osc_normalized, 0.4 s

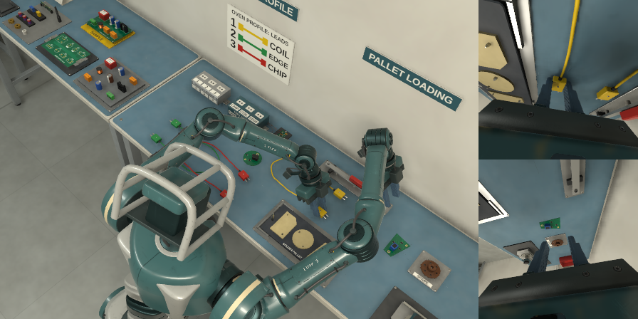R 589 -296 1001, 0 -48 -88, 100 -1 0, 38. L 491 -136 865, -2 -44 -90, 100 -4 0, 23. Base. Camera -276 -469 2168, 45 40 -80, 69 -73 2

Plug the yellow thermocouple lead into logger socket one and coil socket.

[0.000, 0.007, -0.004, 0.000, 0.000, 0.000, 0.30, 0.001, 0.141, 0.247, 0.000, 0.000, 0.000, 1.00, 0.000, 0.000, 0.000]
